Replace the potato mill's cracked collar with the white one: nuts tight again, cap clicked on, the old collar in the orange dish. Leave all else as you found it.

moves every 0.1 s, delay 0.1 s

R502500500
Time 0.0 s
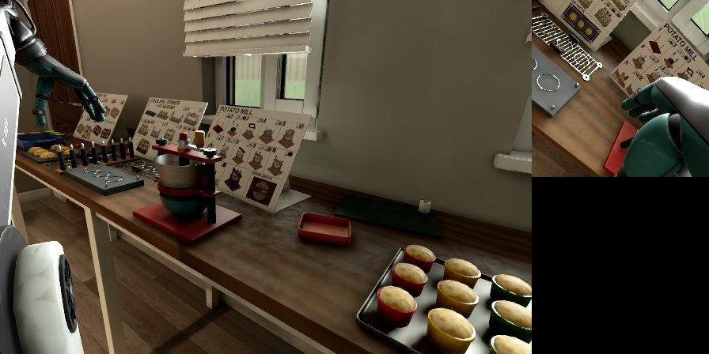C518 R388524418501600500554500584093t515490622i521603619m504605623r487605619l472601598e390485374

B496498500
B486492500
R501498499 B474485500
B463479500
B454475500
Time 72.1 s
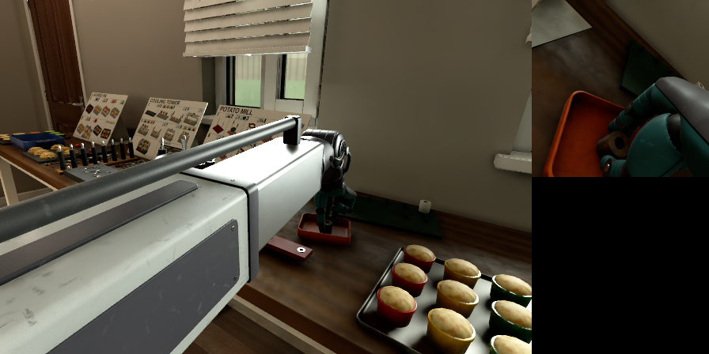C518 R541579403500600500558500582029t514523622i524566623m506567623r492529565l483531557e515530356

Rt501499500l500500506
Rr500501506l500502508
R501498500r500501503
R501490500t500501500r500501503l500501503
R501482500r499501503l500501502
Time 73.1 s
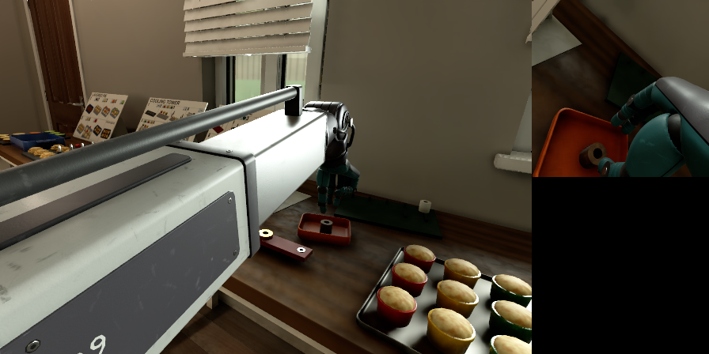C518 R541565403500600500558500582038t515521622i524574623m506574623r491531579l482532570e516519356

hold
hold
B501500500
R501500500 B508500500
B521500500
B535500500
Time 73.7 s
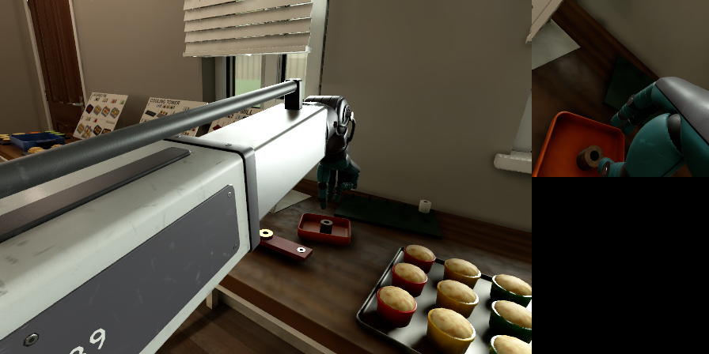C518 R541563404500600500558500582038t515521622i524574623m506574623r492531579l482532570e516517357

B546500500
B553500500
R501500500 B556500500
B555500501
B549500501
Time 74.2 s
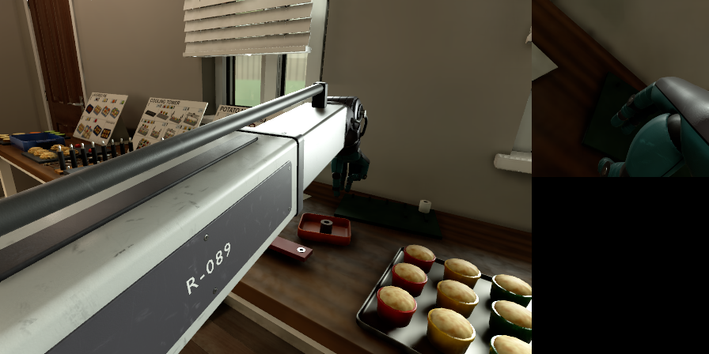C518 R555564425500600500558500582038t515521622i524574623m506574623r492531579l482532570e530517379

B540500500
B528500500
B514500500
hold
hold
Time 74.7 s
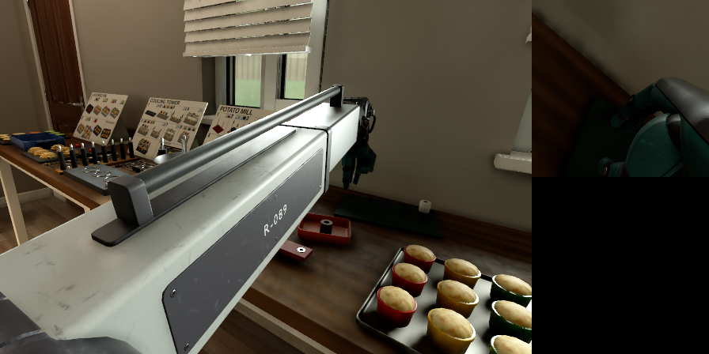C518 R565565441500600499558500582038t515521622i524574623m506574623r492531579l482532570e539517394

hold
hold
R513500497500499500500
R526499494500497500500
R538499491500496500500
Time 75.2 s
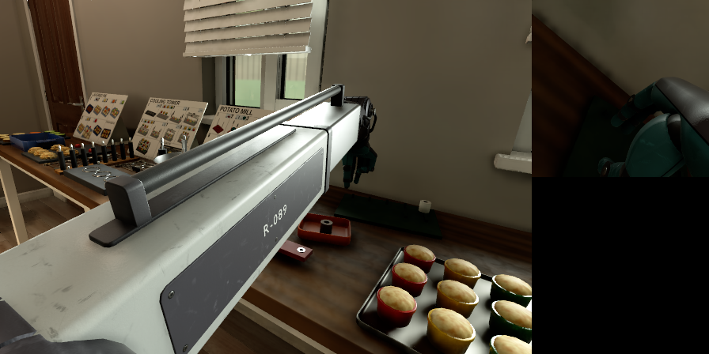C518 R566564440500600500557500582038t515521622i524574623m506574623r492531579l482532570e541517394

R546499490500495500500
R550499489500495500500
R552499488501495500500
R552499487501495500500
R552499488500495500500
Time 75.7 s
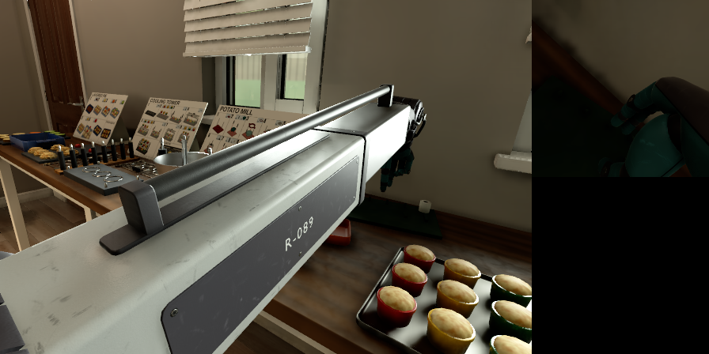C518 R590563434500600500549500587038t515521622i524574623m506574623r492531579l482532570e564516388

R549500490500495500500
R544502492500496500500
R532506497500497499500
R520510502
R509508504
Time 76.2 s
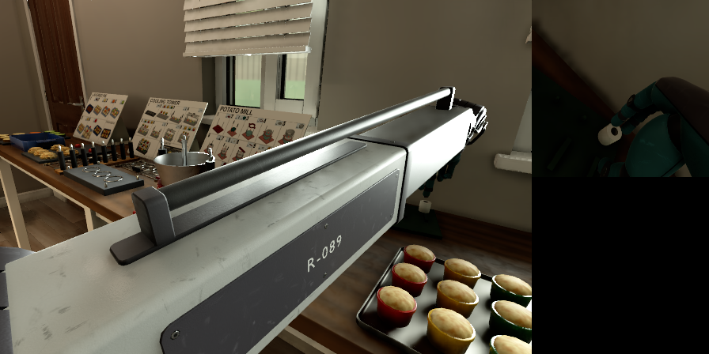C518 R613565429500600500542500591038t515521622i524574623m506574623r492531579l482532570e588517384

R503503502500500500500
hold
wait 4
R500500501
hold
hold
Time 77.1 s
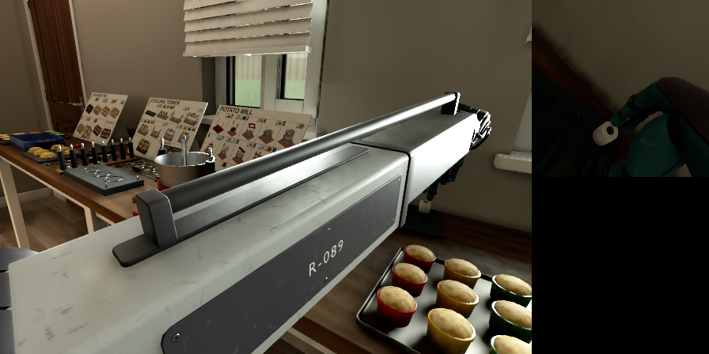C518 R616567430500600500541500591038t515521622i524574623m506574623r492531579l482532570e590519385

hold
R504505507
R507510515
R508515518
R507518515
R505517508
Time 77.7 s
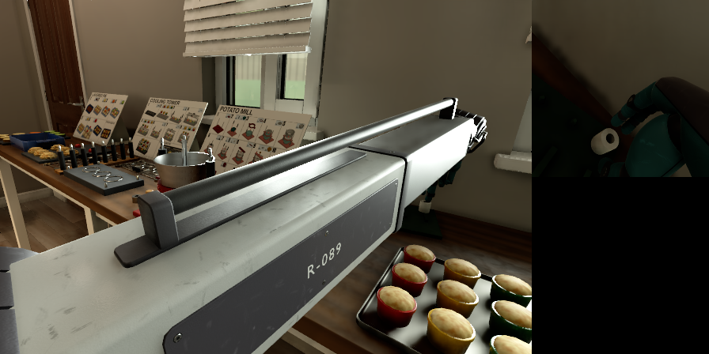C518 R618571435500600500541500591038t515521622i524574623m506574623r492531579l482532570e592522390

R502515502
R500508500
hold
hold
hold
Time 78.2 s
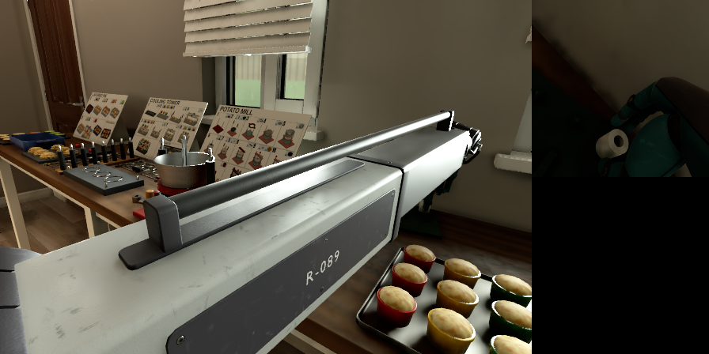C518 R619577437500600500541500591038t515521622i524574623m506574623r492531579l482532570e593527392

Rt500504500i500496500m500496500
Rt500505500i500494500m500494500
Rt500505500i500494500m500494500
Rt500504500i500494500m500494500
Rt500504500i500494500m500494500
Rt500504500i500494500m500494500
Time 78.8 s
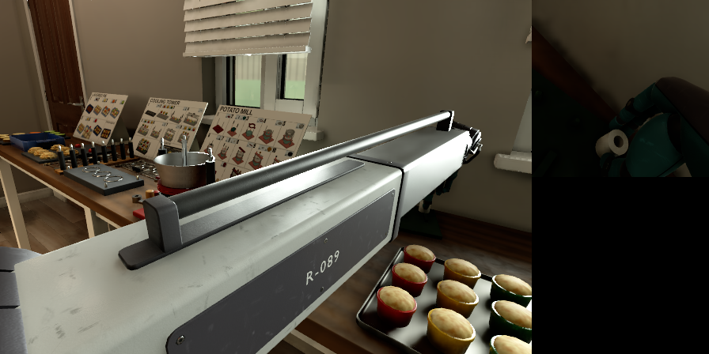C518 R619577437500600500541500591025t515527622i524566623m506567623r492531579l482532570e593527392

Rt499500500i500494499m500499500
Rt500502499i500498500m500498499
Rt500508498i499498500m500496498r500499498l500500499
Rt501512497i499498500m500495498r500499496l501499496
R500495499t501510497i499496499
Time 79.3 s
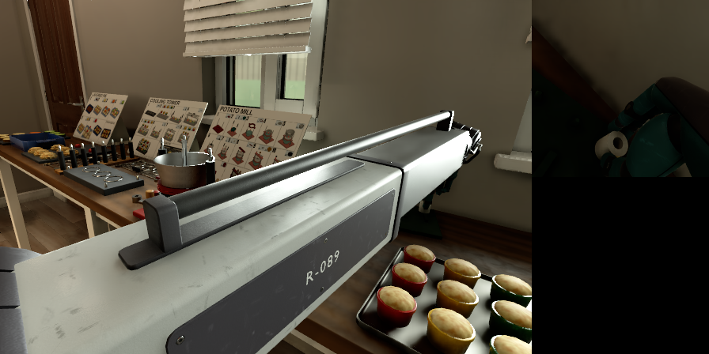C518 R619577437500600500541500591021t515527622i524563623m506564623r492531578l482532569e593527392

R500487499t501510497m500494498r500499496l502499496
R496479493i499495499r500499496l502500496
R490475483t501509498r500499496l501500496
R480474478r500499496l501499496
R468472482500501500500t501510498r500499496l500499496
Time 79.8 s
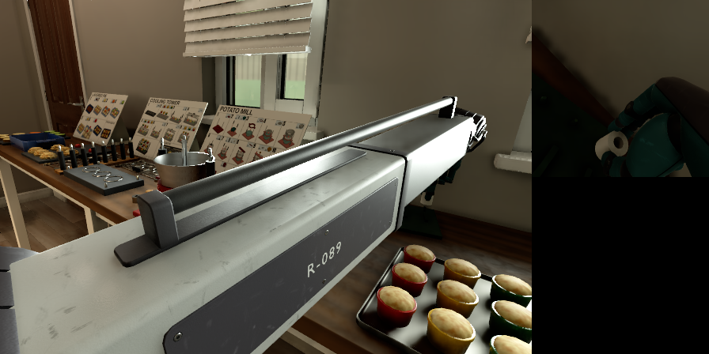C518 R616567432500600500542500591020t515528622i523563623m507564623r492530572l484531563e591521389

R458473489t502512497m499493498r500499496
R453475496500502501500t502513496i500494499r500499496l500500498
R451477501t502513496m499492497r500499496l500501498
R450477502499502500500r500500496
R451478502499502500500
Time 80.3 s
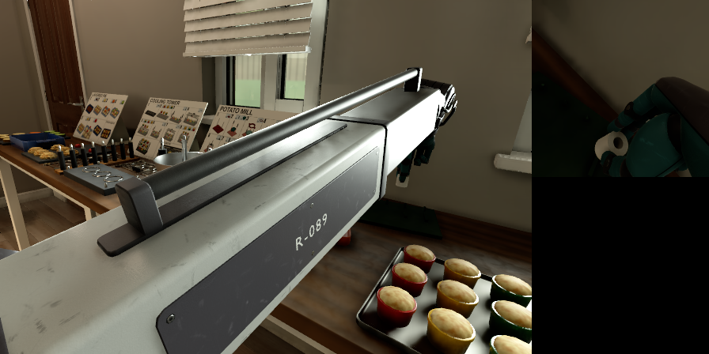C518 R592553429500600500544500590020t515528622i524562623m506564623r492528567l483530558e570509383

R451478502500502501500r500500497
R451478502500502501500
R451478502
R451477502500501501500
R451478501500502501500
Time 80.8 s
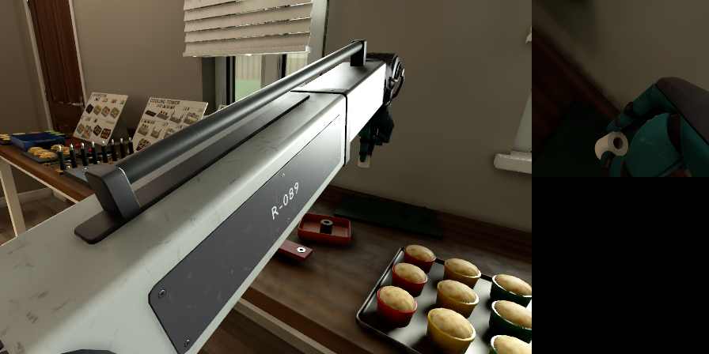C518 R565541431501600500547500588019t516528622i524562623m506563623r492528565l483531557e545499384

R451478502500502500500
R452478503499502500500
R452479505499502501500
R451480507500502501500
R451482509500502501500
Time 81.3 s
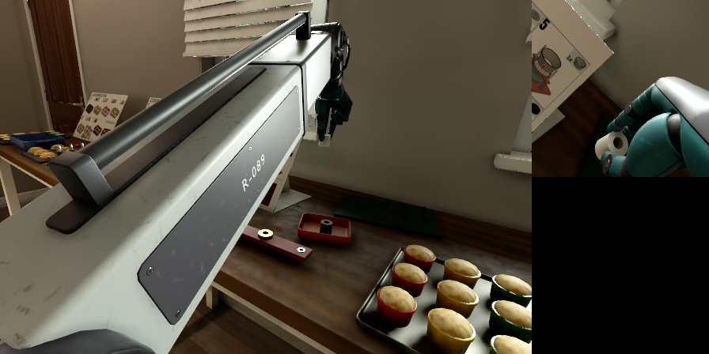C518 R538529433501600500551500586019t516528622i524562623m506563623r492528565l483531557e520489385

R451484512
R452485515500502501500
R452485517
R452486517500502501500
R452487517500502501500
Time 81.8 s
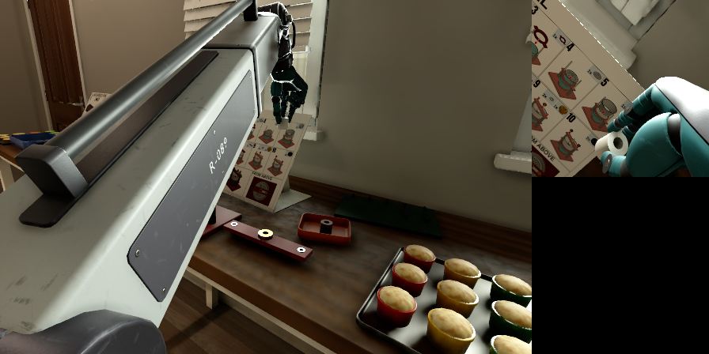C518 R511520441500600500554500584019t516528622i524562623m506563623r492528565l483531557e497481392

R453487517500502500500
R454487517500502500500
R460488515
R470491511500501501500
R483495507
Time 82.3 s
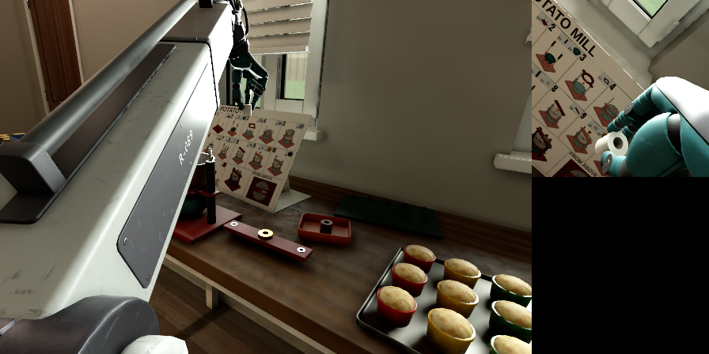C518 R487514451501600500558499582019t516528622i524562623m506563623r492528565l483531557e475475402

R493498503
Rt501512496i499496499m500494498r500501498l501500500
Rt500510497m500495498
hold
Rt501510497i499497499l500500501
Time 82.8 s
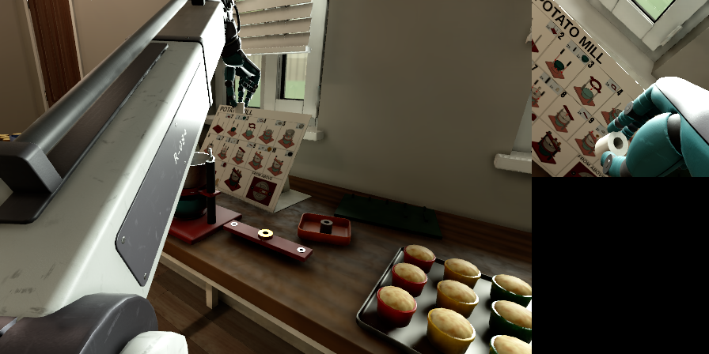C518 R484513452500600500558500581020t515528622i524562623m506564623r492529564l483531556e471474404

hold
R503500500
hold
hold
hold
B497501500
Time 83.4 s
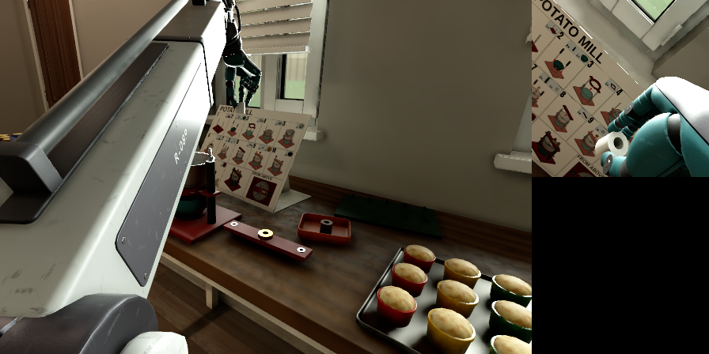C518 R484513452500600500558500581020t515528622i524562623m506564623r492529564l483531557e472474404

B487502500
B472504500
B459507500
B450509500
B444510500
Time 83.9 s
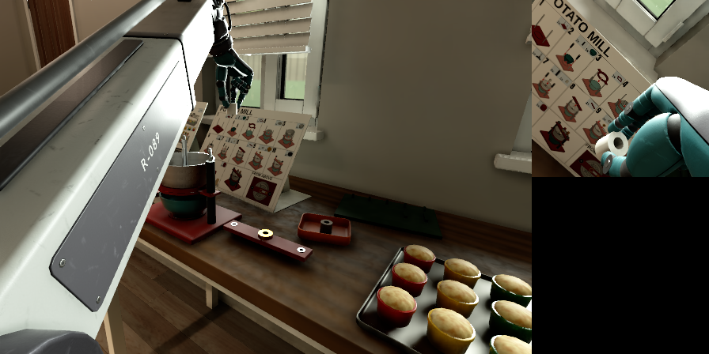C518 R477513444500600500558500582020t515528622i524562623m506564623r492529564l483531557e464474396

B443510501
B445509501
B453508500
B463507500
B477504500
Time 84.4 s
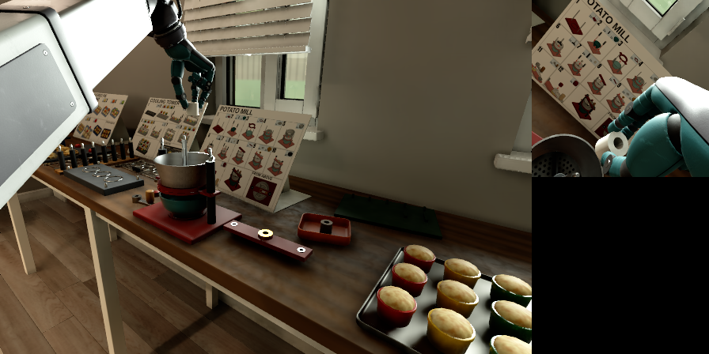C518 R457513422500600500558499582020t515528622i524562623m506564623r492529564l483531557e445474374

hold
hold
hold
hold
hold
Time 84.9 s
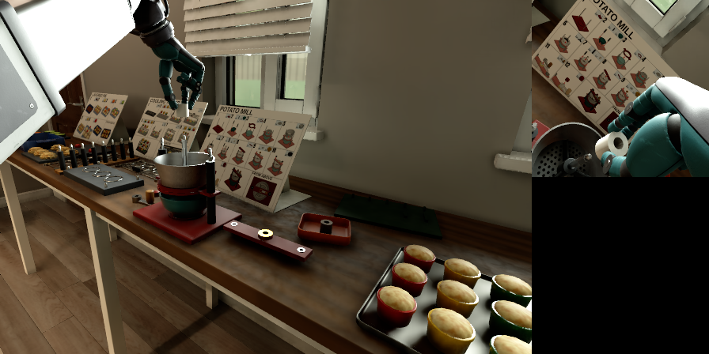C518 R453513418500600500558500582020t515528622i524562623m506564623r492529564l483531557e441474370

hold
hold
R502509501
R503518502
R504522502
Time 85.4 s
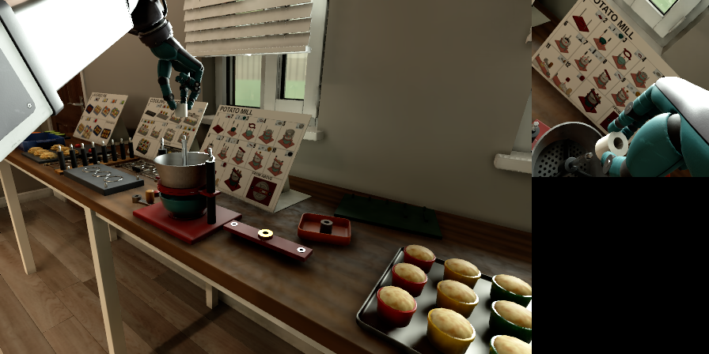C518 R453514418500600500558500582020t515528622i524562623m506564623r492529564l483531557e441475370

R504522502
R503521502
R502519501
R501516500
R501512500
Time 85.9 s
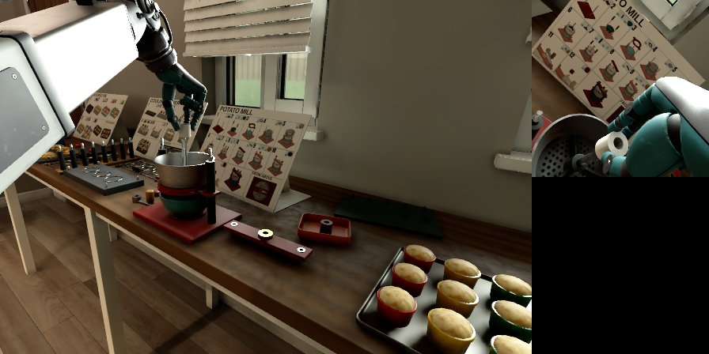C518 R454526419500600500558500582020t515528622i524562623m506564623r492529564l483531557e441485370

hold
R502502500
hold
hold
hold
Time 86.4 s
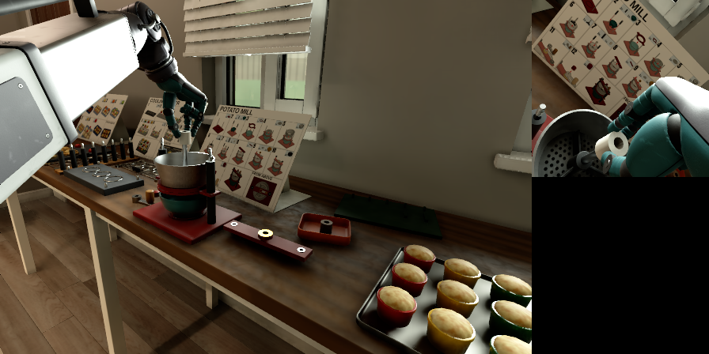C518 R454529419500600500558500582020t515528622i524562623m506564623r492529564l483531557e442488370

hold
R501499500
R500499500
hold
hold
hold
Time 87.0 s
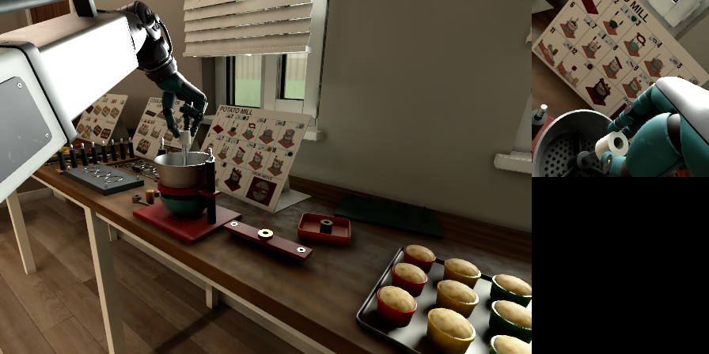C518 R454529419500600500558500582020t515528622i524562623m506564623r492529564l483531557e441488370

R501512500
R501523500
R502528500
R502528500
R501523500
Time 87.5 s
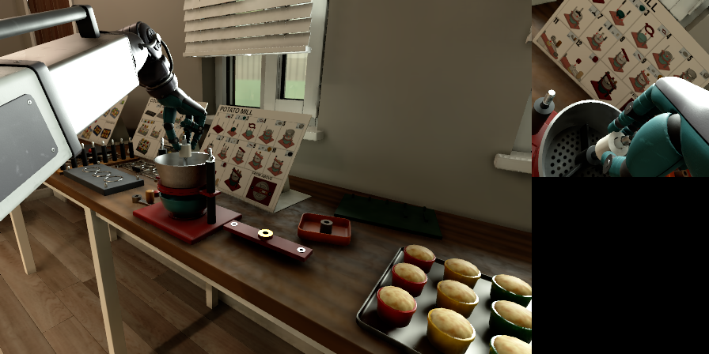C518 R454539419500600500558500582020t515528622i524562623m506564623r492529564l483531557e441495370

R501516500
R501508500
hold
Rt501512497i499496499
Rt502513496i499495499m500494498
Rt501510497i499496499m500495498
R502502500t500503500i500499500m500498500r500500499
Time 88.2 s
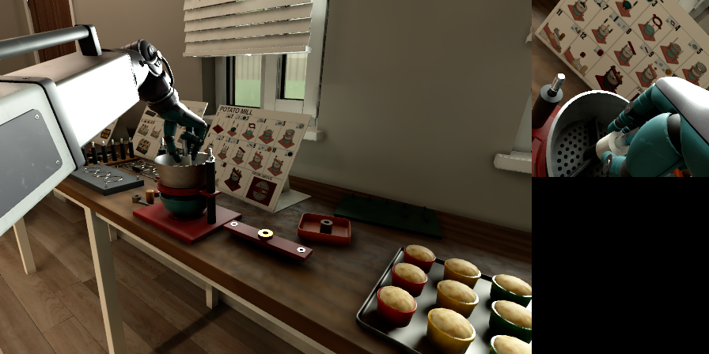C518 R454544419500600500558499582020t515528622i523562623m506564623r492529564l483531557e441501369

Rt500499500i500501500m500501500r500500501l501500500
Rr499500500l499500500
Rt500499500i500501500m500501500r500500499l499500500
Rt500499500i500501500m500501500r500500499l500500501
Rt500497500i500503500m500503500l501500500
Rt500493500i500508500m500508500r500500503l501500502
